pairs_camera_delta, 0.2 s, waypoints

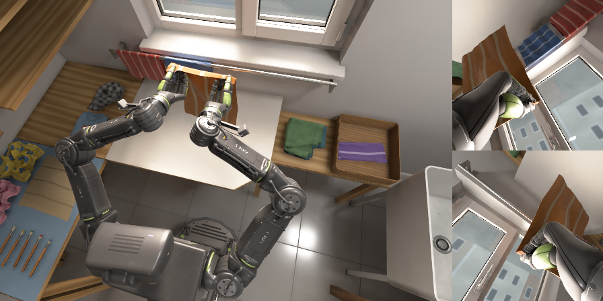R 11 -223 716, 22 -97 10, 12 13 98, 0, tips 14 38 125, 18 49 125, 4 47 126, -12 47 122, -28 49 110. L -176 -270 752, 22 -97 11, -13 -14 -98, 0, tips 14 -40 125, 22 -48 125, 4 -47 125, -13 -47 122, -28 -49 110. Base. Camera 1887, -7 -39 -92

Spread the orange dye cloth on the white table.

R: position x=+0 y=+0 z=+0 thumb thumb_x=+3 thumb_y=+26 thumb_z=-11 index index_x=+1 index_y=-14 index_z=-5 middle middle_x=+1 middle_y=-6 middle_z=-3 ring ring_x=+0 ring_y=+0 ring_z=+0 little little_x=+0 little_y=+1 little_z=+0 | L: position x=+0 y=+0 z=+0 thumb thumb_x=+3 thumb_y=-25 thumb_z=-11 index index_x=-2 index_y=+11 index_z=-5 middle middle_x=+1 middle_y=+6 middle_z=-3 ring ring_x=+0 ring_y=+0 ring_z=+0 little little_x=+0 little_y=+0 little_z=+0 | base forward=+0 left=+0 turn_left=+0.0
